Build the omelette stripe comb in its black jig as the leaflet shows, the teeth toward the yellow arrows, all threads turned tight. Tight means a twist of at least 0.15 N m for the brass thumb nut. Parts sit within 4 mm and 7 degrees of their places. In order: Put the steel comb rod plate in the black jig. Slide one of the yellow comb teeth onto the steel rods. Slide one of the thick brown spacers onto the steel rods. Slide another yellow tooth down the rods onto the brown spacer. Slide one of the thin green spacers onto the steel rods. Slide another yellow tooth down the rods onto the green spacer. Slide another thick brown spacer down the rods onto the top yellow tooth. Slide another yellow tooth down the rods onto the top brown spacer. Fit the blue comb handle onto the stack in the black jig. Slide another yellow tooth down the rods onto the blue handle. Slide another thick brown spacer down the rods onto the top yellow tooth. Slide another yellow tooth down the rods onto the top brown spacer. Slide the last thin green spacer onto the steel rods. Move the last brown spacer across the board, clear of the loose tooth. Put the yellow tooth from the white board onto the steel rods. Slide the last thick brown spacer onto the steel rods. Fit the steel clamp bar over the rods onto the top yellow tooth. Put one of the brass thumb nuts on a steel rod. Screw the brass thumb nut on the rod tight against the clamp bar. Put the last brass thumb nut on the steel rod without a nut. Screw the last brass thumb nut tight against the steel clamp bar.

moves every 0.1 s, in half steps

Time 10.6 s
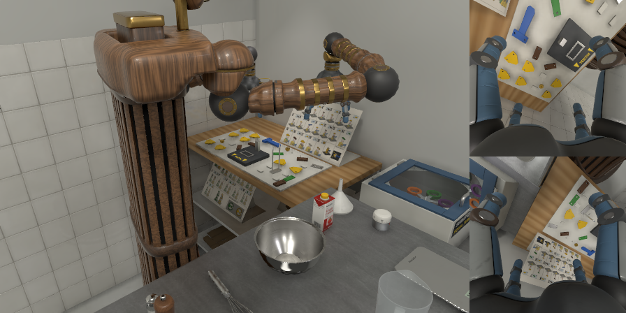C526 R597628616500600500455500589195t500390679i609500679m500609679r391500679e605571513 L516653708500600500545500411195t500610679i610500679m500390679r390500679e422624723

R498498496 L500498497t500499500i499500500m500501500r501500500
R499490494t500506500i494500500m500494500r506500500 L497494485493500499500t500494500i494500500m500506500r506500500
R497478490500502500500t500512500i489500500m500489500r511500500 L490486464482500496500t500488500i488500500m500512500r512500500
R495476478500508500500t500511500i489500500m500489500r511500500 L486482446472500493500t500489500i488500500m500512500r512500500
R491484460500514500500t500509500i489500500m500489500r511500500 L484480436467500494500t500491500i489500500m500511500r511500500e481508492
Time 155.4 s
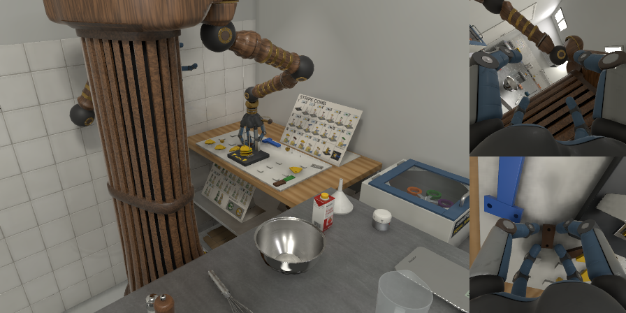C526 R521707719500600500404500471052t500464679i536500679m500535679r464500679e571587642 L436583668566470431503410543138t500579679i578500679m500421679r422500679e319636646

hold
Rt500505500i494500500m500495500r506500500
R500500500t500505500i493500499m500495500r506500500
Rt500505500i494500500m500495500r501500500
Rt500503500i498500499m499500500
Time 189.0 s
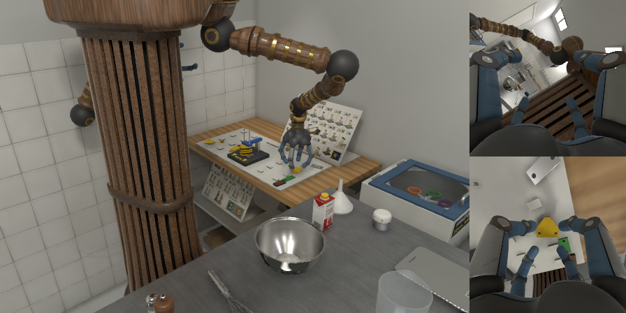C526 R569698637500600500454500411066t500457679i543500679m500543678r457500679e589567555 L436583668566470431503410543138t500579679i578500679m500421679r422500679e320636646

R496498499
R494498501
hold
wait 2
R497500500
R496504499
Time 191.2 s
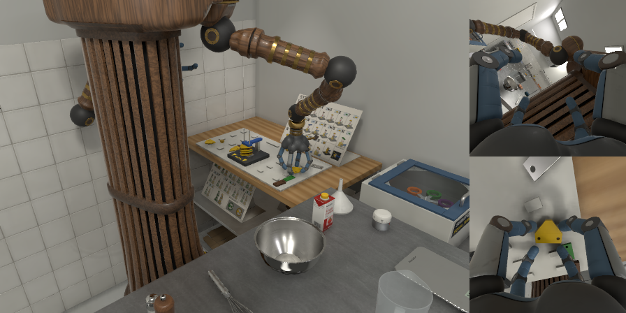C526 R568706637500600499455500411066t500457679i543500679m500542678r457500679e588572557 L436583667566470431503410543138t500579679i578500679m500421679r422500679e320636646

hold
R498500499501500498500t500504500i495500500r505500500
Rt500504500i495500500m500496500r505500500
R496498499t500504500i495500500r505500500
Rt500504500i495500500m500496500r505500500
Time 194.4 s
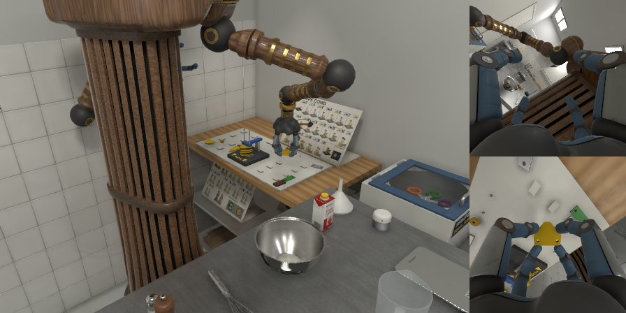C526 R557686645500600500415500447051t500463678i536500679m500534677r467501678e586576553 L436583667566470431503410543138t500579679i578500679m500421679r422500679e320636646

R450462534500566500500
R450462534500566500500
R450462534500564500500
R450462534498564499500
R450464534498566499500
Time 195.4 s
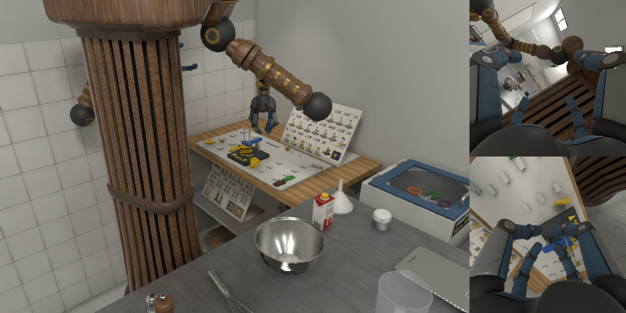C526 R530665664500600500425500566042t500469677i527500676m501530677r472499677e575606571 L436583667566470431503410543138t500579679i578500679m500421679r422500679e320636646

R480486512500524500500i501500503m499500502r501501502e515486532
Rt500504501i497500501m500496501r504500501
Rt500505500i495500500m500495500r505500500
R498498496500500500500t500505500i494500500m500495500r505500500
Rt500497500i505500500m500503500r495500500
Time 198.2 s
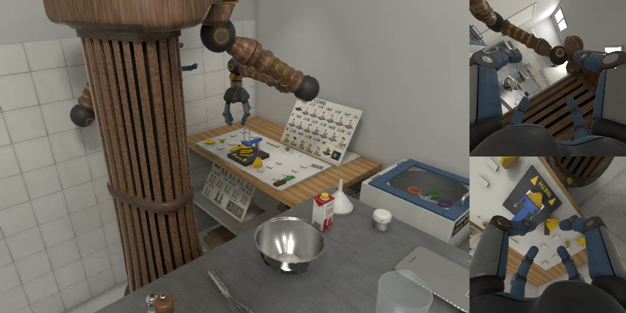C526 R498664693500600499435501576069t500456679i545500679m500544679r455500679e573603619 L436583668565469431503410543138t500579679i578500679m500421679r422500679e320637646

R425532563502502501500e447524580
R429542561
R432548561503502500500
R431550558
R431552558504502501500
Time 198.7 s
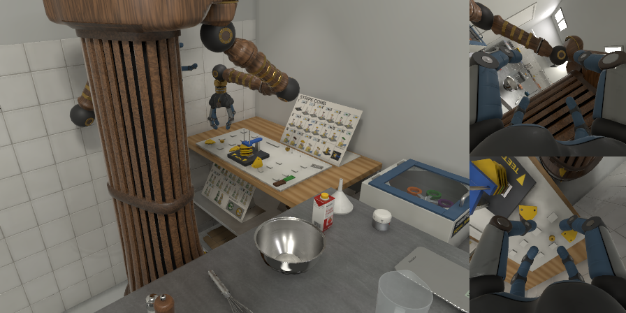C526 R478676711501600499436501577069t500456679i545500679m500544679r455500679e556609640 L436583668565469431503410543138t500579679i578500679m500421679r422500679e320636646

R433552559e438514556
R434552558504502501500e438510556
R437550557e435510551
R443556550503502502500e431524532
R458558538e440528519
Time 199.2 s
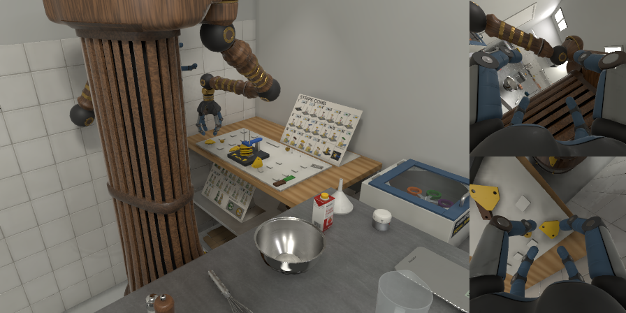C526 R460692726500600499438501578069t500456679i545500679m500544679r455500679e537613655 L435583668565469431503410543138t500579679i578500679m500421679r422500679e320636646

R477550520
R492536507
R502520501
R504510498
R502504497
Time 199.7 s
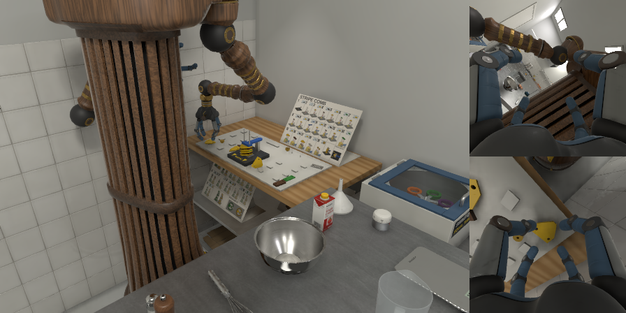C526 R458699728500600500438500578069t500456679i545500679m500544679r455500679e532617655 L436583668565470431503410543138t500579679i578500679m500421679r422500679e320636646

hold
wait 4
R502498497
hold
R502498497
hold
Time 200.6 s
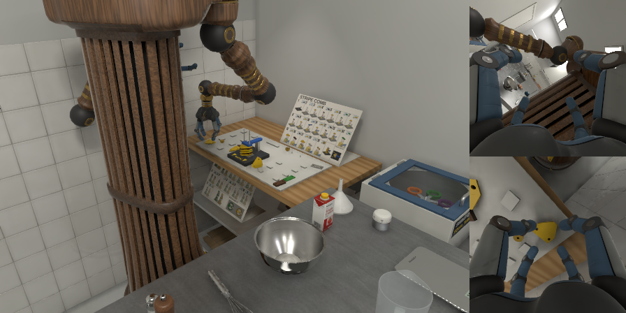C526 R458699728499600500438499578069t500456679i545500679m500544679r455500679e532617655 L435583668566469431503410543138t500579679i578500679m500421679r422500679e320636646

hold
hold
R502514497500502500500
R502530497
R502532497
R502524497501500498500t500503500i497500500m500497500r504500500
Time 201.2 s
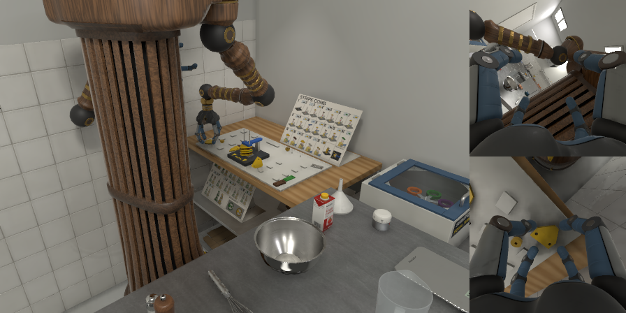C526 R459705728500600500438500579069t500456679i545500679m500544679r455500679e531619654 L435583668566469431503410543138t500579679i578500679m500421679r422500679e320636646

R502516497t500506500i494500500m500495500r506500500
R501510496m500495500
Rt500506500i494500500m500494500r506500500
Rt500505500i494500500m500494500r506500500
Rt500506500i494500500m500494500r506500500
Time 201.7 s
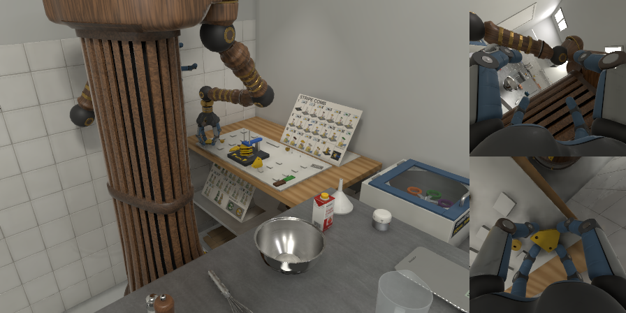C526 R459707728500600500438500579055t500463680i538500680m500538680r464500679e530620653 L435583668566469431503410543138t500579679i578500679m500421679r422500679e320636646

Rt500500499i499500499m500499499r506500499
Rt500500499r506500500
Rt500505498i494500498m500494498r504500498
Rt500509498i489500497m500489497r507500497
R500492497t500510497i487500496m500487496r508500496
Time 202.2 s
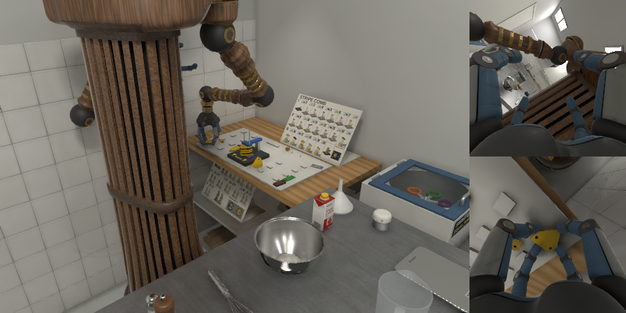C526 R459707728500600500438500579053t500464679i537500679m500537679r467500679e530620653 L435583668566469431503410543138t500579679i578500679m500421679r422500679e320636646

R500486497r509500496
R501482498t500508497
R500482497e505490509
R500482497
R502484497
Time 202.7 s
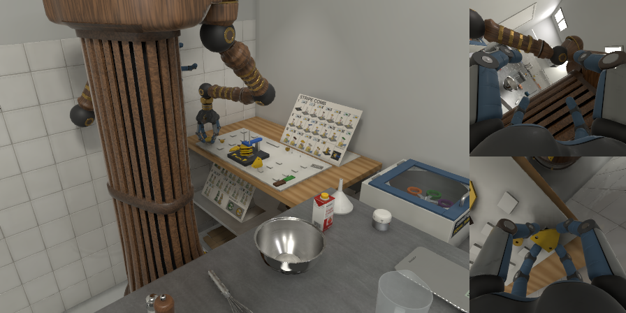C526 R459703728500600501438500579053t500465679i536500679m500537679r467500679e531618654 L435583668566469431503410543138t500579679i578500679m500421679r422500679e320637646

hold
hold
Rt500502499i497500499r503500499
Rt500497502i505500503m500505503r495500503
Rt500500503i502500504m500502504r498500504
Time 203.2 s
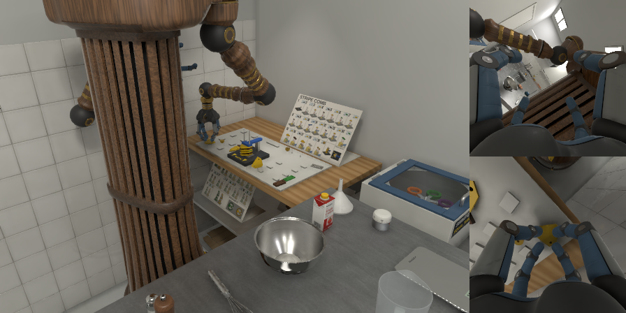C526 R459702728500600500438500579034t500472677i526500676m500526676r475500676e532618654 L435583668565469431503410543138t500579679i578500679m500421679r422500679e320637646

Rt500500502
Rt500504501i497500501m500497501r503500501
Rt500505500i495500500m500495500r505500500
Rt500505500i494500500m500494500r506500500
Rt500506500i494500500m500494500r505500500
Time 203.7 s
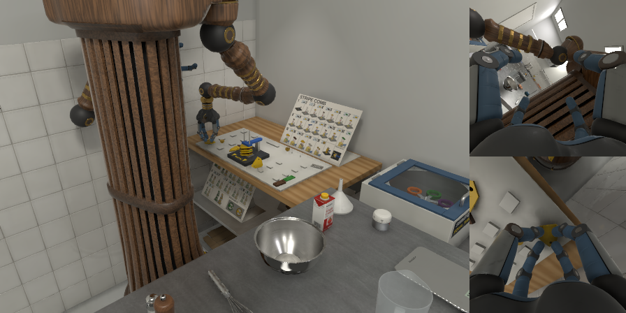C526 R459702728500600500438500579027t500477679i524500679m500524679r477500679e532618654 L435583668566469431503410543138t500579679i578500679m500421679r422500679e320637646

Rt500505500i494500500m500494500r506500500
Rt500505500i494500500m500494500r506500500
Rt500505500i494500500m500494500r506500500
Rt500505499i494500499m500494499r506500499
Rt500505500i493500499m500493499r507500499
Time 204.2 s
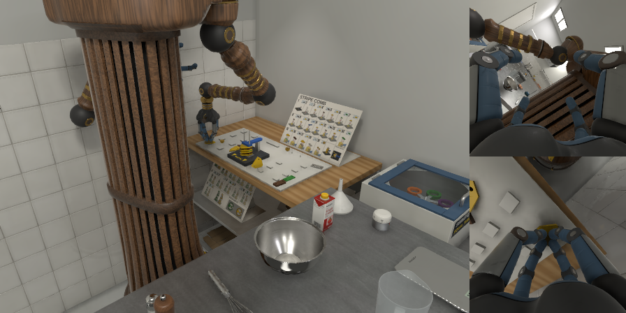C526 R459702728500600500438500579011t500485679i515500679m500515679r485500679e532618654 L435583668566469431503410543138t500579679i578500679m500421679r422500679e320637646

Rt500505500i494500500m500494500r506500500
Rt500504500i495500500m500495500r505500500
Rt500505500i494500500m500494500r506500500
Rt500497499i504500499m500504499r496500499
Rt500489500i510500498m500509498r490500498
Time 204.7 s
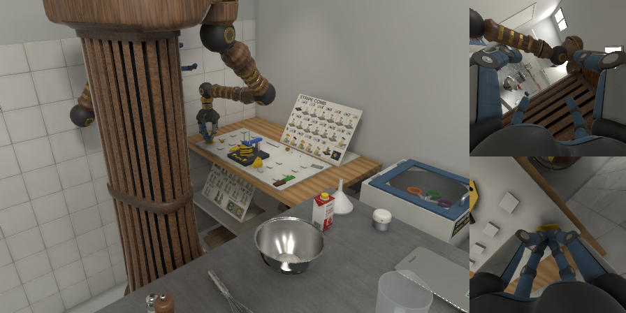C526 R459702728500600500438500579007t500486680i513500680m500513680r487500680e532618654 L435583668566469431503410543138t500579679i578500679m500421679r422500679e320637646

R500496497t500489498i515500498m500515498r484500498
R500494497t500483500i519500500m500519500r481500500
Rt500482500i519500501m500520501r480500501
R502496497t500480500i519500500m500519500r481500500
R502496497t500483500i518500500m500518500r482500500
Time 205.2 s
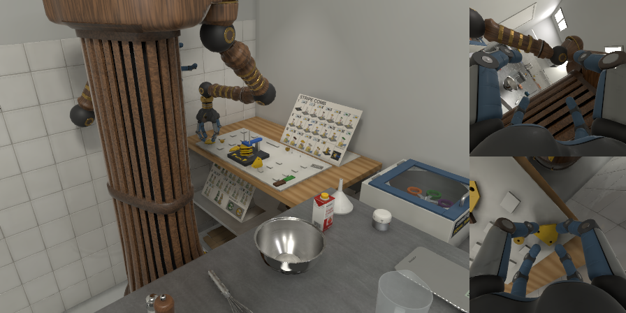C526 R459701728500600500438500579060t500459679i539500678m500539679r461500679e532618654 L435583668566469431503410543138t500579679i578500679m500421679r422500679e320637646

R501496498m500512500
hold
R500496497
hold
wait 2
R501496498
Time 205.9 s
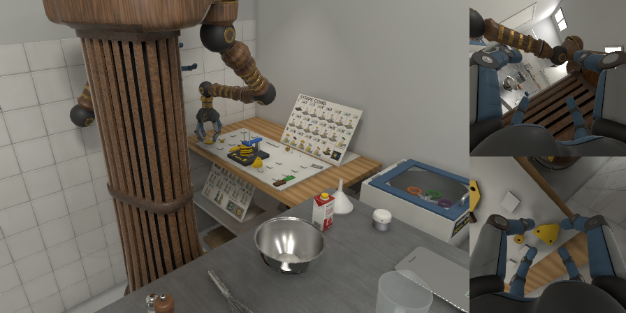C526 R459701728500600500438500579077t500452679i548500679m500548679r452500679e532618654 L435583668566469431503410543138t500579679i578500679m500421679r422500679e320637646

hold
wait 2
R501498496
hold
R500496497
hold
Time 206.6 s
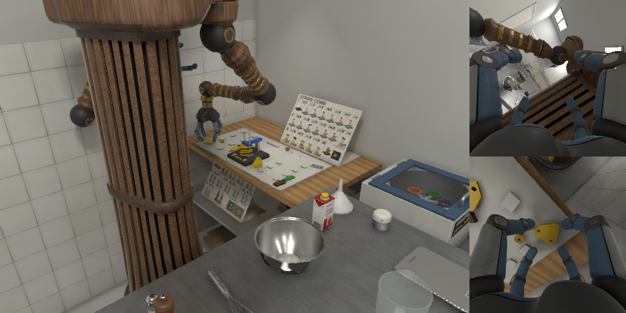C526 R459700728500600500438500579077t500452679i548500679m500548679r452500679e532617654 L435583668566469431503410543138t500579679i578500679m500421679r422500679e320637646

hold
hold
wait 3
R503512500
R505526504
R503528502
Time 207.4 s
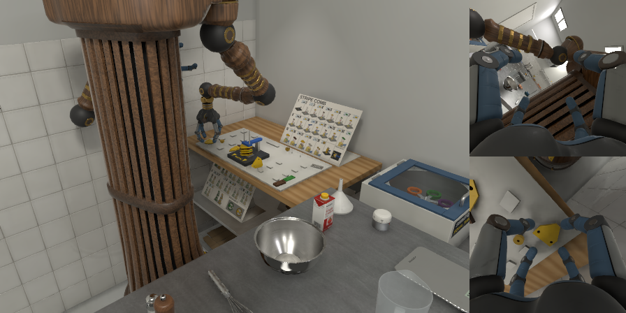C526 R459703729500600500438500579077t500452679i548500679m500548679r452500679e531618654 L435583668566469431503410543138t500579679i578500679m500421679r422500679e320637646

R501522498500500500500t500503500i498500500m500497500r503500500
R501514496t500506500i496500500m500495500r505500500
R500508497i496500500m500495500
Rt500505500i496500500m500495500r505500500
Rt500505500i496500500m500495500r505500500
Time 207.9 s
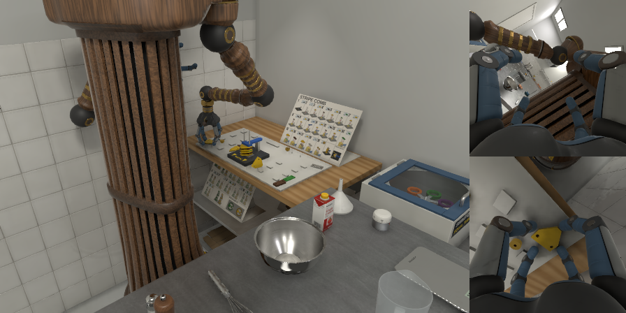C526 R459707729500600500438500579066t500458679i545500679m500543679r456500679e530619654 L435583668566469431503410543138t500579679i578500679m500421679r422500679e320637646

Rt500505500i496500500m500495500r505500500
Rt500505500i496500500m500495500r505500500
Rt500505500i496500500m500495500r505500500
Rt500505500i495500500m500495500r505500500
Rt500500499i501500500m500499500r505500500
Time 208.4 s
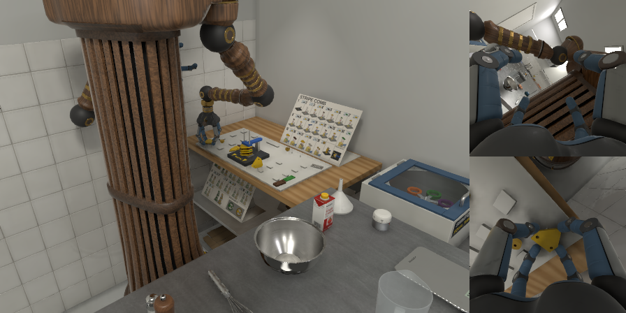C526 R459707729500600500438500579055t500464680i540500679m500538680r464500679e530619654 L435583668566469431503410543138t500579679i578500679m500421679r422500679e320637646

Ri501500500m500500499r505500500
R502500497r505500500
Rr505500500
Rr502500500
Rt500503499i494500498m500495498r504500498
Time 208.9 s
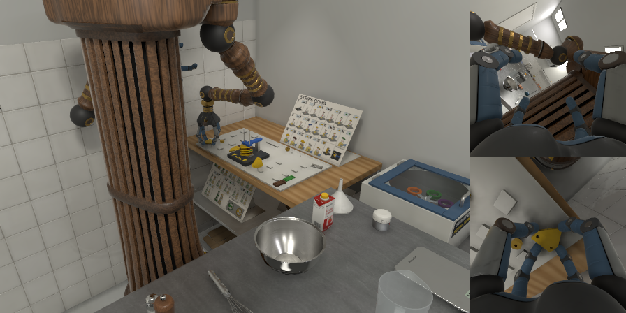C526 R460707729500600500438500579057t500463679i541500679m500539679r469500679e530619654 L435583668566469431503410543138t500579679i578500679m500421679r422500679e320637646

Rm500494498
hold
Rm500496499r504500498
R500496497
R500494497
R501492498
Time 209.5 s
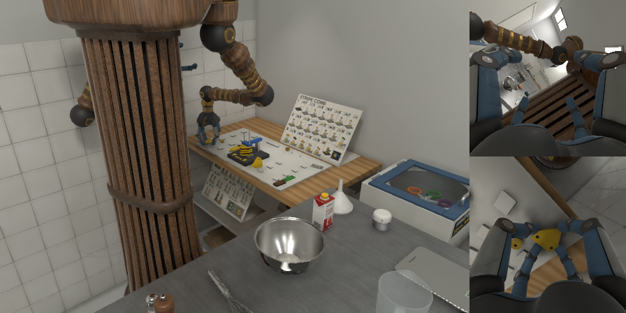C526 R459707729500600500438500579055t500463678i540500679m500538679r469500679e530619654 L435583668566469431503410543138t500579679i578500679m500421679r422500679e320637646

R501490498
R501486498
R500484497
R500484497
R501484498
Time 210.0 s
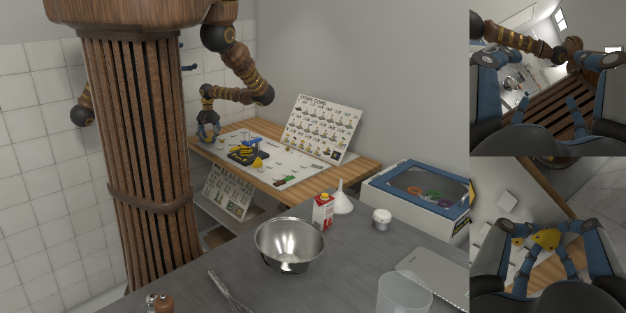C526 R459704729500600500438500579055t500463678i540500679m500538679r469500679e531619654 L435583668566469431503410543138t500579679i578500679m500421679r422500679e320637646

R502488497
R502494497
hold
hold
R516492490e515494497
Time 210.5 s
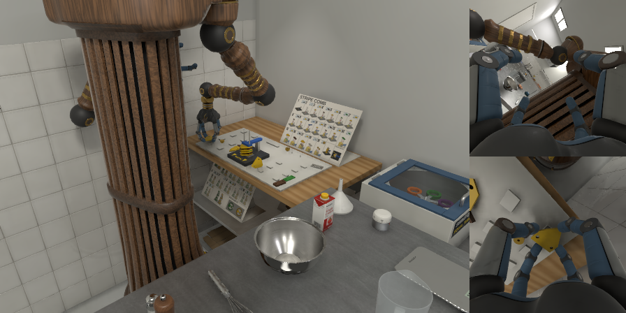C526 R460702729500600500438500579055t500463678i540500679m500538679r469500679e531618654 L435583668566469431503410543138t500579679i578500679m500421679r422500679e320637646

R536486480e534494483
R558480469e548496464
R572476460499498502500e557496453
R578474459e560494450
R572474460e554492454
